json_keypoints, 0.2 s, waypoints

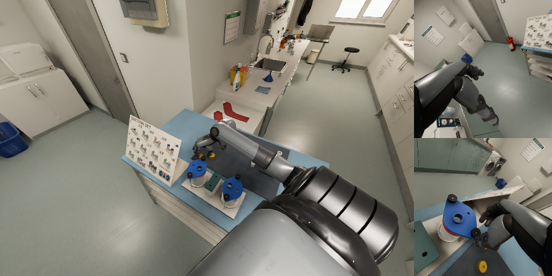R 524 -347 195, 0 0 -100, 73 69 0, 37, tips 17 20 124, 26 74 125, 6 74 125, -13 40 66. L 370 481 601, 0 0 -100, -100 0 0, 96, tips 17 13 122, 29 -106 123, 6 -107 125, -18 -107 121. Base. Head -38 45. Camera 114 -50 825, 56 -44 -71, -62 -79 0
{"right": {"points": [524.3, -347.4, 315.1, 503.1, -366.7, 195.1, 544.8, -327.5, 195.1], "thumb": [17.2, 20.2, 124.0], "index": [26.0, 74.0, 125.0], "middle": [5.6, 73.8, 124.6], "ring": [-13.1, 40.3, 66.4]}, "left": {"points": [370.5, 481.1, 721.3, 312.4, 481.1, 601.3, 428.4, 481.1, 601.2], "thumb": [16.9, 12.7, 121.9], "index": [29.1, -106.0, 123.5], "middle": [5.6, -106.9, 124.6], "ring": [-18.0, -107.0, 121.0]}, "base": [0.0, 0.0, 0.000], "head": [-0.665, 0.785]}

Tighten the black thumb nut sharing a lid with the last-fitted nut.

{"right": {"points": [524.3, -346.3, 300.7, 504.3, -365.9, 180.7, 545.3, -327.5, 180.7], "thumb": [17.1, 20.8, 124.0], "index": [26.0, 73.4, 125.0], "middle": [5.6, 73.2, 124.6], "ring": [-13.3, 40.3, 66.5]}, "left": {"points": [370.5, 481.5, 721.0, 312.4, 481.5, 601.0, 428.4, 481.5, 600.9]}, "head": [-0.663, 0.785]}
